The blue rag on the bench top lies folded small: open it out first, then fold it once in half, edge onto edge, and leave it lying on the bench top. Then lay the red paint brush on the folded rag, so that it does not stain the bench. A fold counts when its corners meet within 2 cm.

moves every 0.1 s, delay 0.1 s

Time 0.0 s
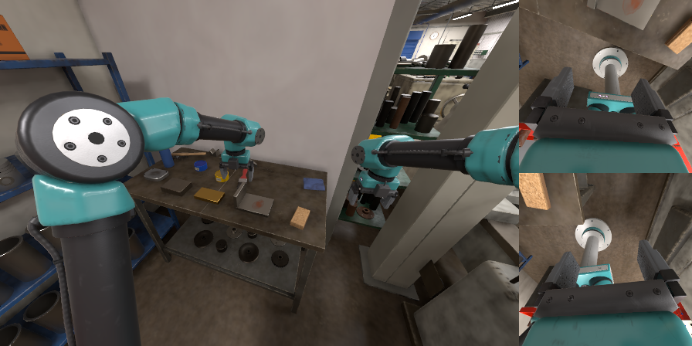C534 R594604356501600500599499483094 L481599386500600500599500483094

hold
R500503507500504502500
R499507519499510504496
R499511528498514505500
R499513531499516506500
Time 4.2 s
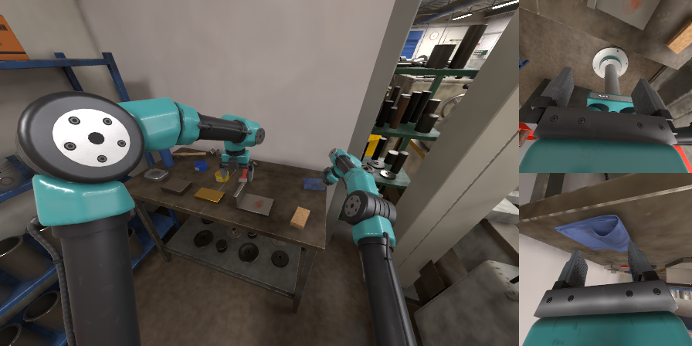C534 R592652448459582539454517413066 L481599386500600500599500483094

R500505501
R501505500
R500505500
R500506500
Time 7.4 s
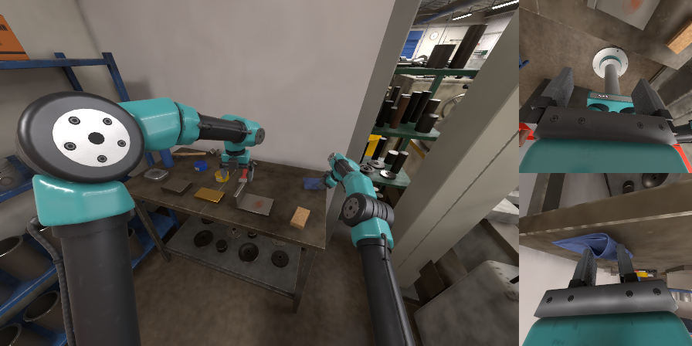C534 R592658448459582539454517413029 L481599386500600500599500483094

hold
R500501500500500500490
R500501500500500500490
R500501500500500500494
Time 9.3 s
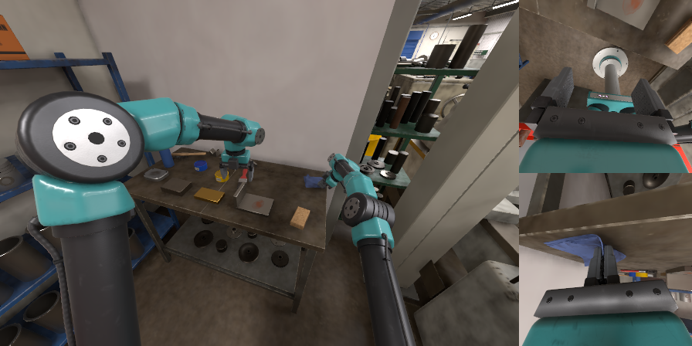C534 R592659448459582539454518413003 L481599386500600500599500483094

R492472493498499497500 L507504502507509495500
R491471492498499497500 L508505502508509495496
R489470491498499496500 L508504502508508495500
R486471490497499496500 L508504501507508495495
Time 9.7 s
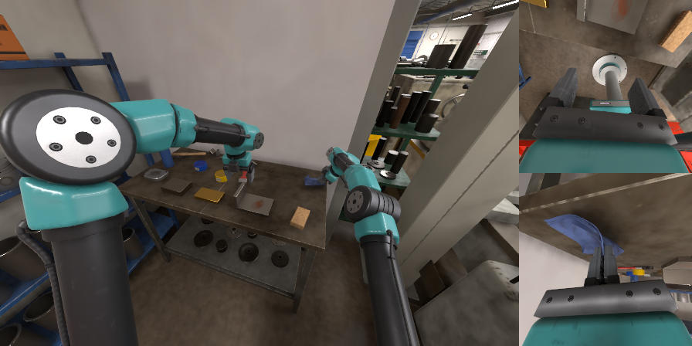C534 R589648446461585536456517412003 L484601387507599509596496471081

R483470488497498496500 L508504502508509495500
R480470486496498495500 L508504502508509495496
R477470484496498494500 L508505501507509495500
R476472483496498494500 L508505502507509495495
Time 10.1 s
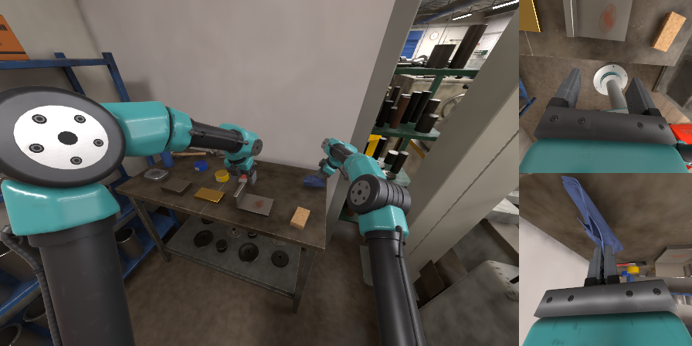C534 R582635441466589531459516410003 L487603388517597519590493458072

R476471482496498494500 L508504502508509495500
R475471482496498494500 L508504502508508495495
R476471483496498494500 L507504501508508495500
R477470484496498494500 L508504502508509495496
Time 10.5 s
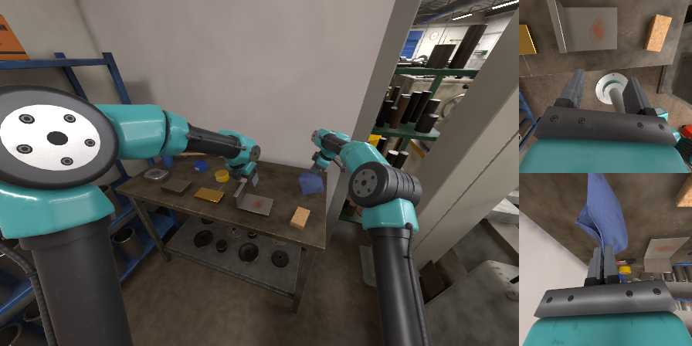C534 R571622433474593525463515408003 L491605389527593527583492446062

R480470485496498494500 L508504502508509495500
R484472488496498494500 L508504502507509495495
R485471489496498494500 L507504501507509495500
R486472489496498493500 L508504501507508495496
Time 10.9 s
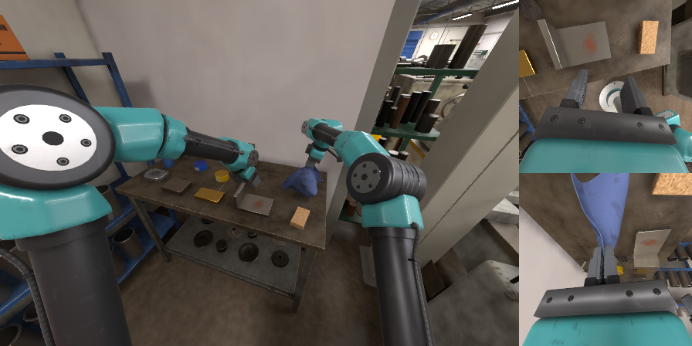C534 R562609427482596519467512407003 L495606389538587533574492434053

R488471489496497493500 L508503501508508495500
R488470490496497493500 L508504501508509495495
R490471491496498494500 L508504501507509495500
R490472491495498494500 L508503501507509495496
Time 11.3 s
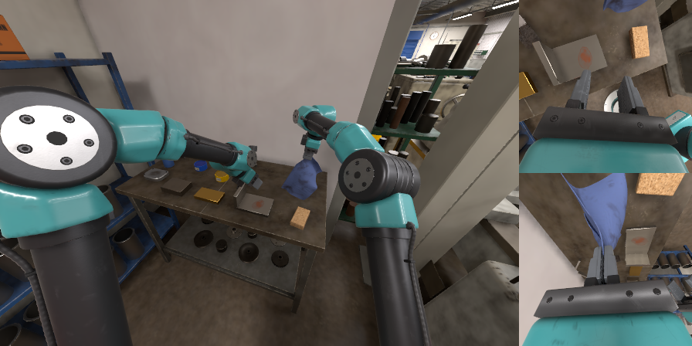C534 R556596423491599513471510405003 L498608390549579537565495424044

R491474492496498494500 L508503501507508496500
R492479493497498495500 L506504500506507496500
R496488496498499497500 L504502500504505497500
hold
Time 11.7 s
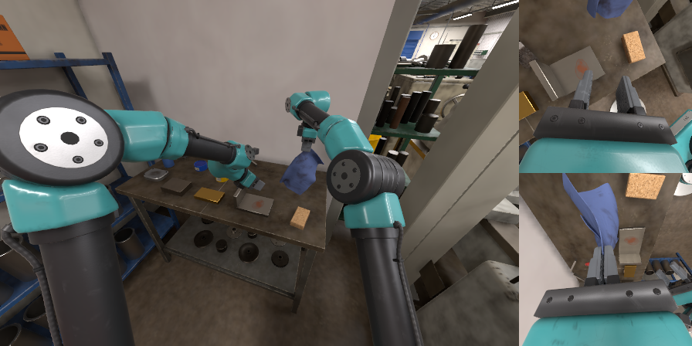C534 R553585419499600507474507404003 L501610390559572538555499416040

L501500500
hold
hold
hold
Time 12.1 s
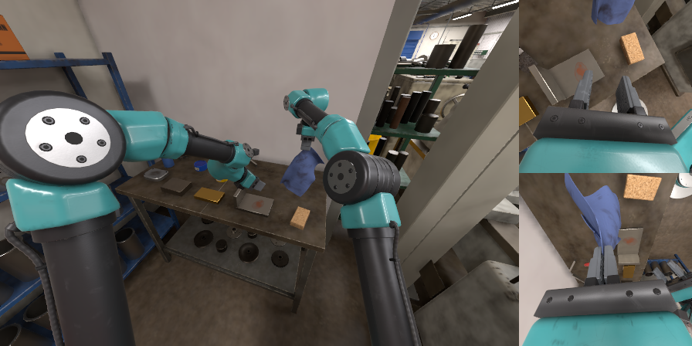C534 R552584419501600506475506403003 L502610390560570538553500415040

hold
hold
hold
hold
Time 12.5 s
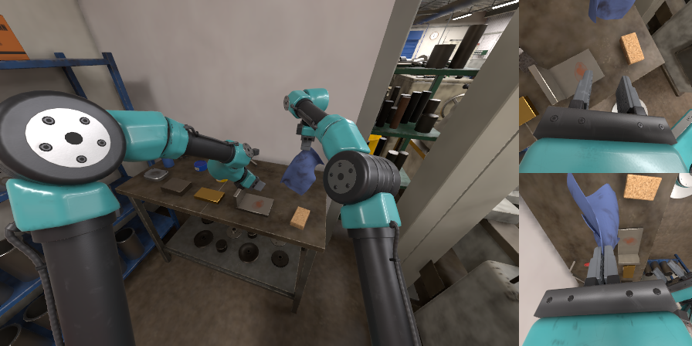C534 R552584419501600507475506403003 L502610390560570538553500415040

hold
hold
hold
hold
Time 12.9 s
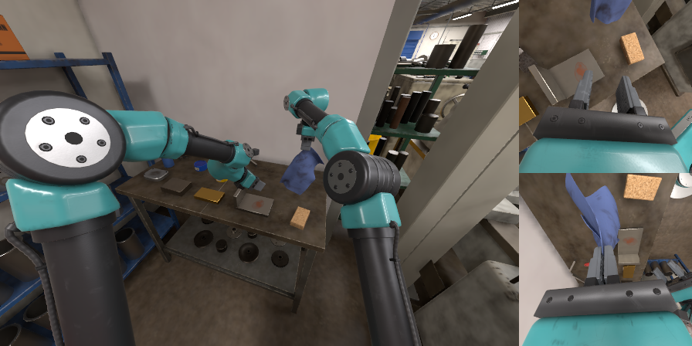C534 R552584419500600507475506403003 L502610390560571538553500415040

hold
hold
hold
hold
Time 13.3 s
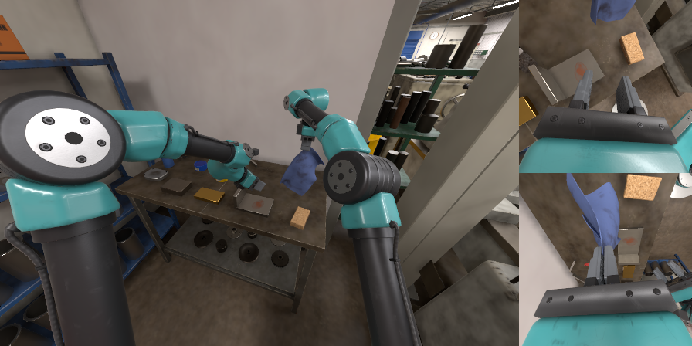C534 R552584419500600507475506403003 L502610390560571538553500415040

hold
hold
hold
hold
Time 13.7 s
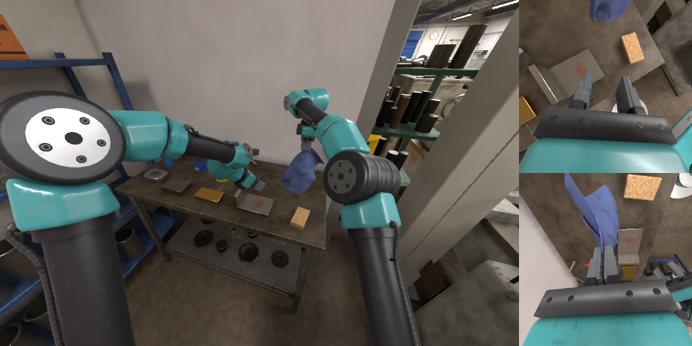C534 R552584419500600507475506403003 L502610390560571538553500415040

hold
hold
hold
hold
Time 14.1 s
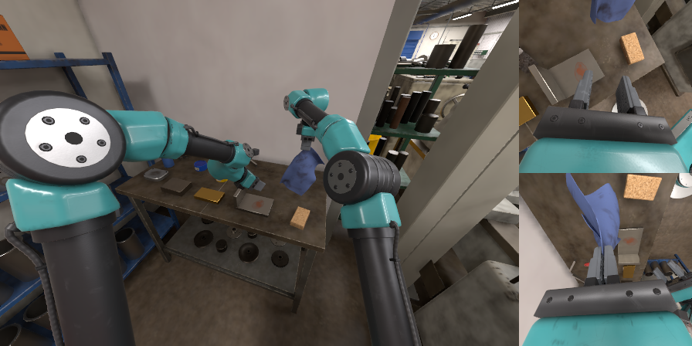C534 R552584419500600507475506403003 L502610390560571538553500415040

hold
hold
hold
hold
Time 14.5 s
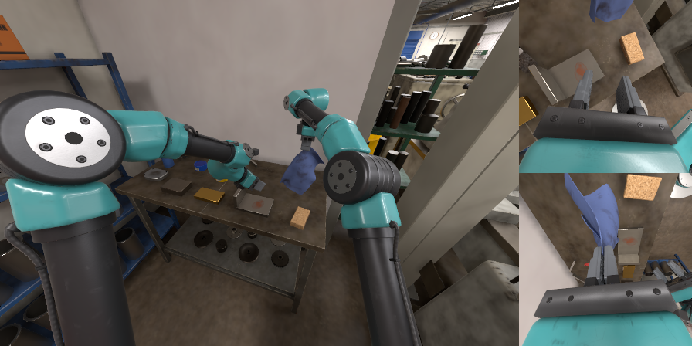C534 R552584419500600507475506403003 L502610390560571538553500415040

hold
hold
R500500500500499500500
R500500500500497500500 L499499503500503499500
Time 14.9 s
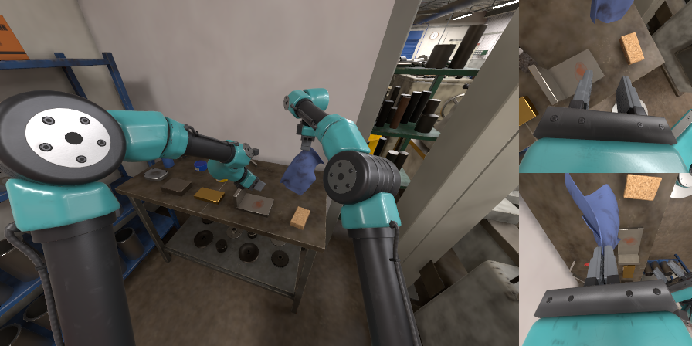C534 R552584419500600507475506403003 L502610390560571538553500415040

R500500500500493500500 L499497506501506498500
R499500500500487499500 L499497507501507498500
R500500500500481499500 L499496507501507497503
R500500500500475498500 L499496508501508497500
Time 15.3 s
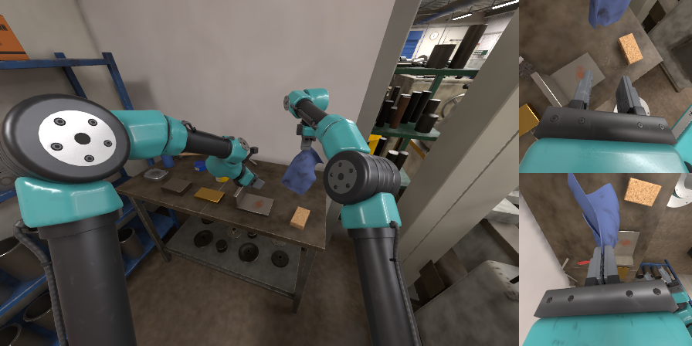C534 R552584419500600507489507401003 L502609392565568533546499411040

R500500500500469498500 L499496508501508497500
R500500500500463498500 L499496508501508497500
R500500500500459498500 L499496508502508497500
R500500500500457497500 L500496508501508497500
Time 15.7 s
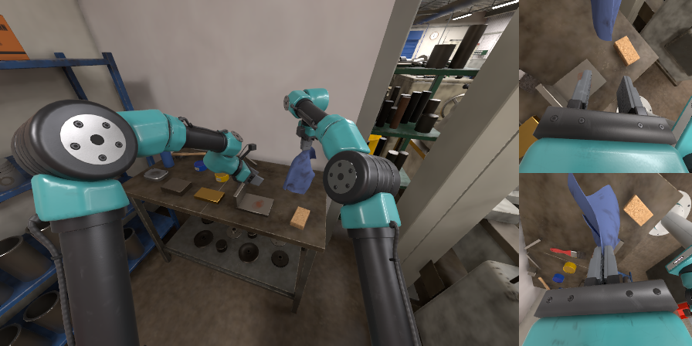C534 R552584419500600506539506408003 L501607396572565526535499406043

R500500500500456497500 L500496507501508497500
R500500500500456497500 L500496507501508497500
R500500500500456497500 L502496507501508497500
R500500500500456498500 L503497508501508497500
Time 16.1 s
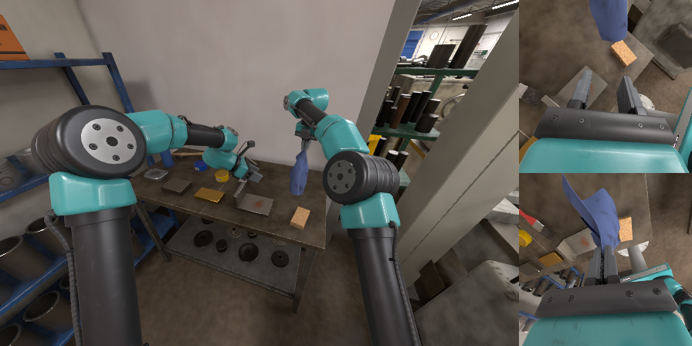C534 R552584419501600506587503452003 L501605399577561518523499403043

R500500500500456498500 L503497508502507496500
R500500500501456497500 L504497507501507496500
R500500500501456497500 L505496507500507496500
R500500500500456497500 L507497508500507495500
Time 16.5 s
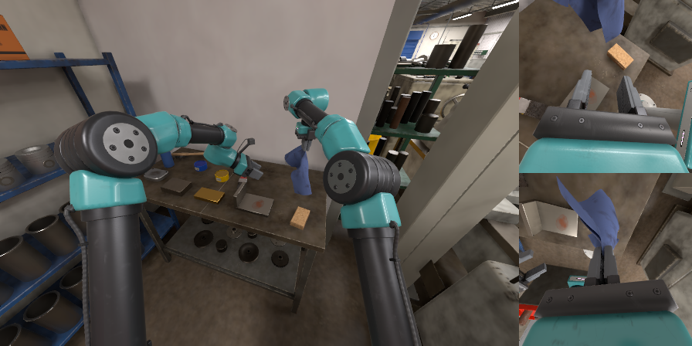C534 R552584419500600507599499516003 L503604402582556510512500401043

R500500500500455497500 L507498508500507495500
R500500500500456497500 L508497508500507495500
R500499500500457497500 L509497508500507495500
R500500500500460498500 L510498508500507496500
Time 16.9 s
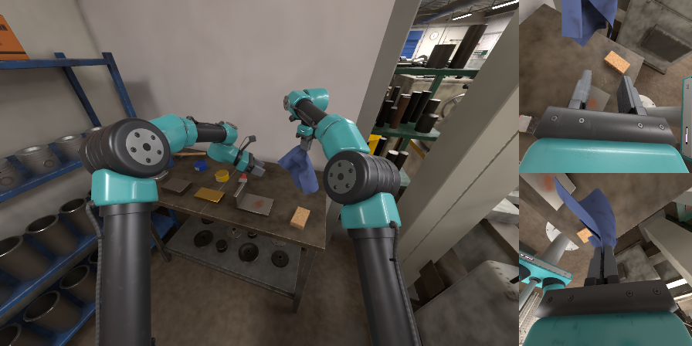C534 R552584419501600506567495574003 L506602406586550501501499400043

R500500500500464498500 L511497507500507496500
R500500500500470498500 L511497507500507495500
R500500500500474498500 L510497508500507495500
R500500500500479499500 L511498508499507495500
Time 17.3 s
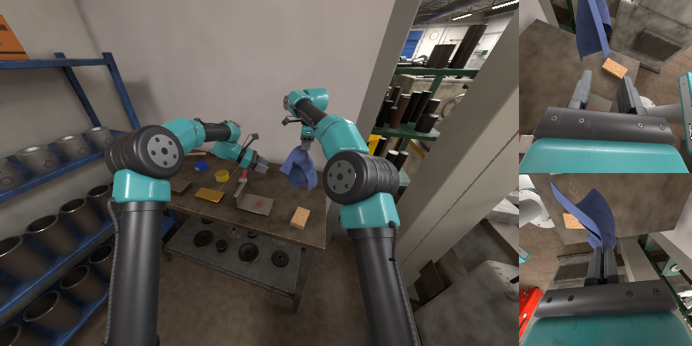C534 R552584419501600506522494597003 L511601409589544491490499400043

R500500500500484499500 L511498507500507495500
R500500500500490500500 L508498506500506496500
R500500500500494500500 L506498504500504497500
hold
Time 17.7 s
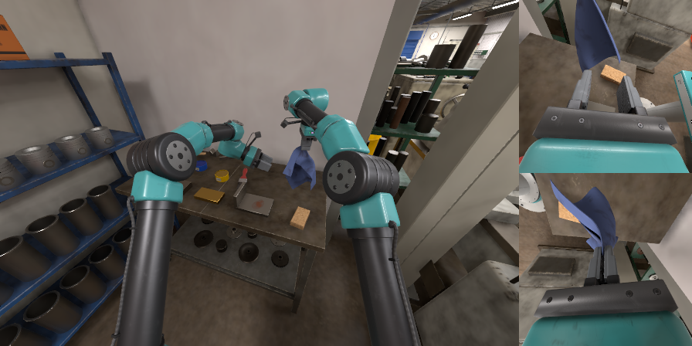C534 R552584419500600506501494600003 L515600412591539482481500402043

R500500500500499500500
hold
hold
hold
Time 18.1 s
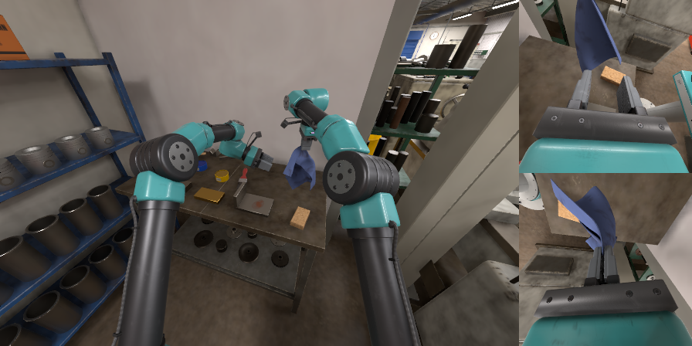C534 R552584419500600506499494600003 L516600412591538481480500402043

hold
hold
hold
hold
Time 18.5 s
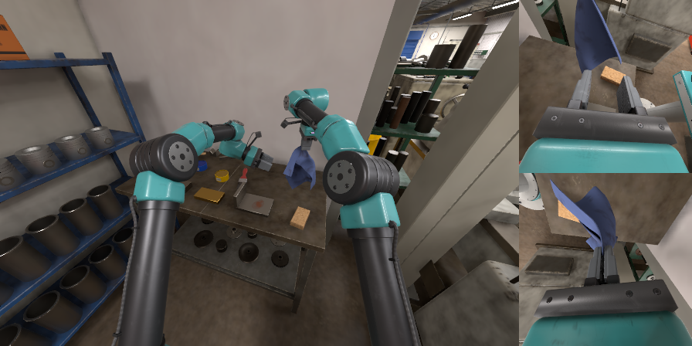C534 R552584419500600506500494600003 L516600412591538482480500402043

hold
hold
L501500500499500500500
L504501497493498499500
L507502495487496498500
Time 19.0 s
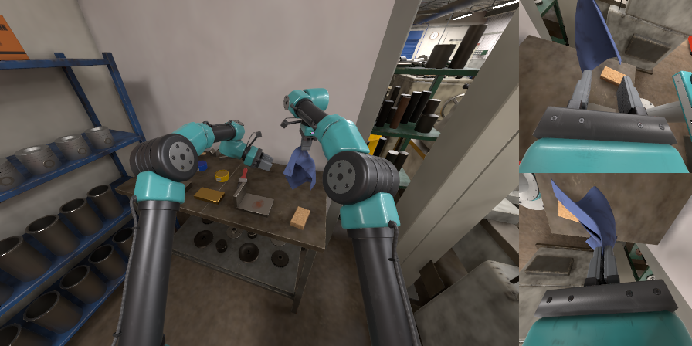C534 R552584419500600506500494600003 L516600412591537481480498402043

L508502493484495498500
L509503493483494498497
L509502493483494497500
L509502494483494497496
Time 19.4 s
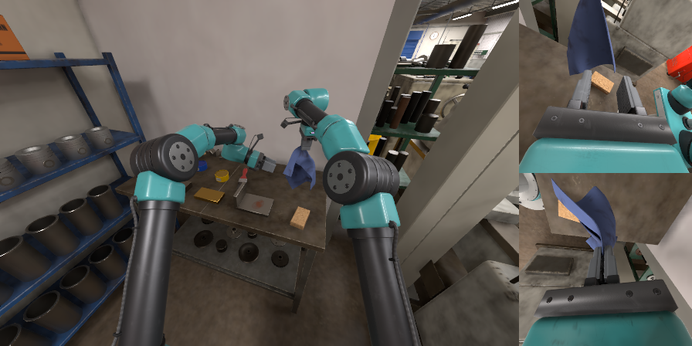C534 R552584419500600506500494600003 L520601409593530481488475404040

L509502494483494497500
L510503494484494497500
L511503495488496498500
L513503495493498499500
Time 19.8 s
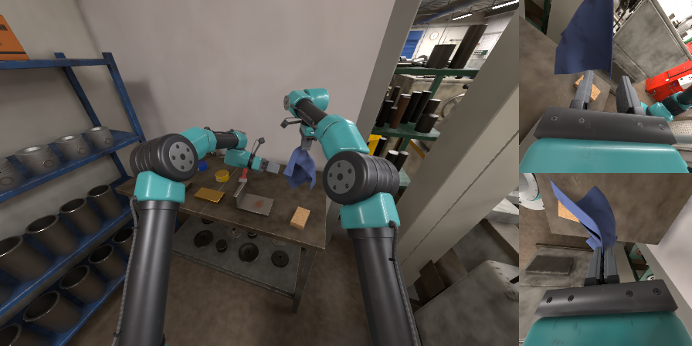C534 R552584419500600506500494600003 L524602406596522483495452412038

L515504496
L517504496
L517504497
L515503497
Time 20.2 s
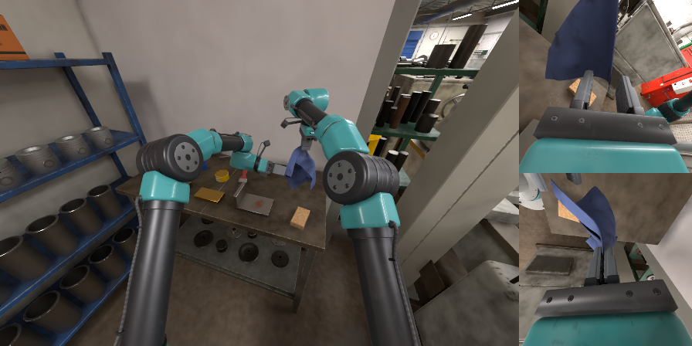C534 R552584419500600506500494600003 L531604404596521483496449414038

L509502499
hold
hold
L500500500500500500461
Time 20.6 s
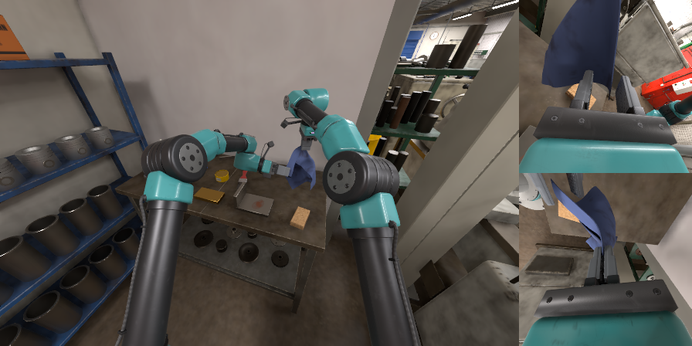C534 R552584419500600506500494600003 L534604404596521483496449414038

hold
hold
hold
hold
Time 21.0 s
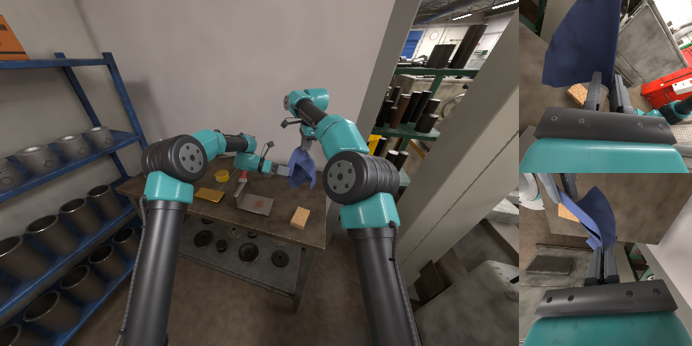C534 R552584419500600506500494600003 L534604404596521483496449414012

hold
hold
hold
hold
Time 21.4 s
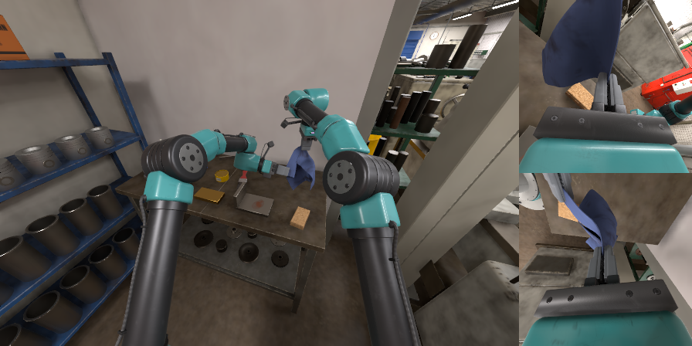C534 R552584419500600506500494600003 L534604404596521483496449414002

hold
hold
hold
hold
